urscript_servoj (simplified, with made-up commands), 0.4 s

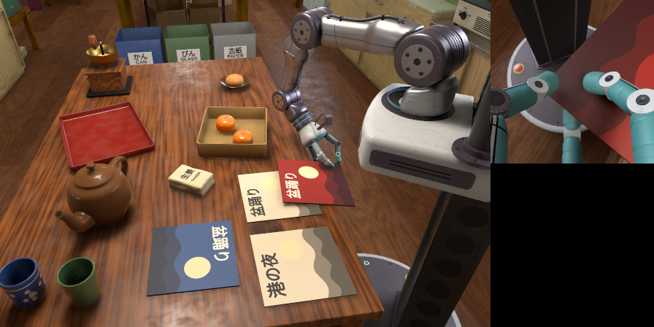R joints 22 87 82 66 -60, 232 -69 4, -76 31 -57, 59 70 -41, 23, tips 0 -18 123, 14 8 123, -17 10 123. Torso joints 632. Camera 51 795 636, 38 -71 -60, -89 -46 -1
servoj([0.3846, 1.5101, 1.4328, 1.1579, -1.0488])
rq_move(206)
set_thumb([0.000, -0.018, 0.123])
set_index([0.014, 0.008, 0.123])
set_middle([-0.017, 0.010, 0.123])
set_torso([0.632])

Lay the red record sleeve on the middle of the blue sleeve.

rq_move(236)
set_thumb([0.000, -0.010, 0.123])
set_index([0.007, 0.004, 0.124])
set_middle([-0.011, 0.007, 0.123])
